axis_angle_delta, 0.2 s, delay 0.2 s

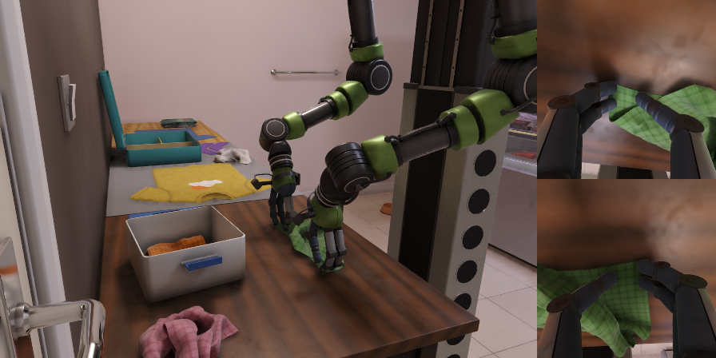R 279 -123 19, -1 0 -100, 4 -100 0, 25, tips 0 -21 144, 12 21 146, -12 21 146. L 270 103 18, 0 0 -100, 12 -99 0, 22, tips 0 20 145, 12 -20 146, -12 -19 146. Base. Camera 627 792 425, -31 -91 -28, -95 32 1

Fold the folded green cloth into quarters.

right position: -0.1 0.0 -0.6; rotation: 0.41 -0.91 -0.04 0.3; gripper: 4.0; thumb: 0.0 -0.9 0.2; index: 0.0 0.6 0.1; middle: 0.0 0.7 0.1
left position: 0.0 0.0 -0.5; rotation: -0.23 -0.87 0.43 0.1; gripper: 2.8; thumb: 0.0 0.3 0.1; index: 0.0 -0.3 0.2; middle: 0.0 -0.3 0.1
base: 0.0 0.0 0.0
